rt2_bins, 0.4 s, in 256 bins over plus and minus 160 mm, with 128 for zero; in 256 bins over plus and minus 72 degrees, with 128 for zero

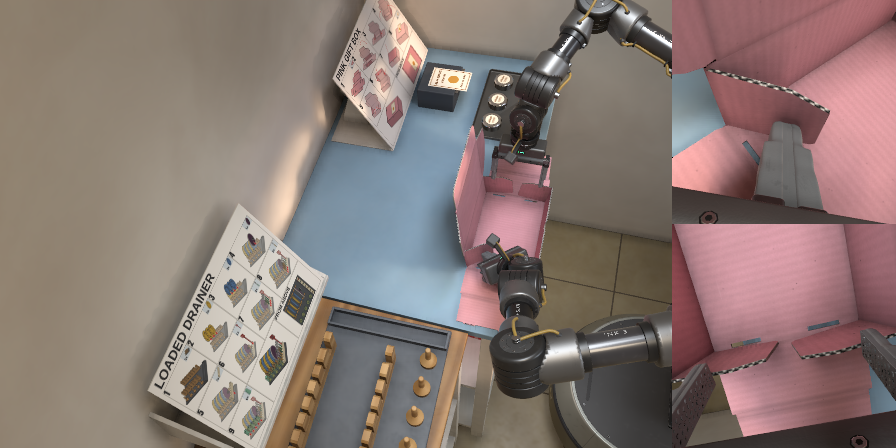R 500 -193 926, 1 18 -98, 100 -1 1, 109. L 532 31 881, 48 -54 -68, -75 -66 0, 0. Base. Camera 440 916 2382, 27 -49 -83, -94 -30 -13

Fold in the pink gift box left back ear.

0 128 128 128 128 128 128 0 132 166 127 128 128 92 255 128 128 128
